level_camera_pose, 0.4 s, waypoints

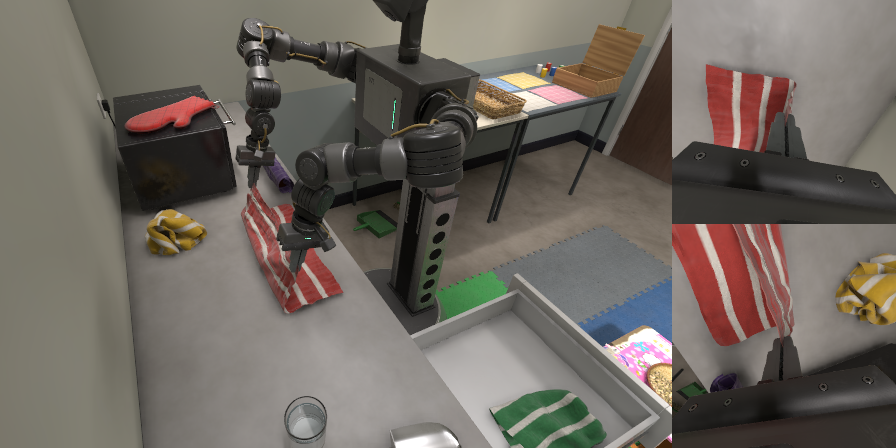R -267 698 1074, -21 97 -14, -88 -25 -41, 2. L -99 697 701, -24 97 -8, -87 -25 -42, 2. Camera 1739, 0 63 78, 100 0 0
R433674518479597486412475459002 L475674425476597492413475458002

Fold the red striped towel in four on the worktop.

R442680522470594482415465461001 L484679428467593487416465459000
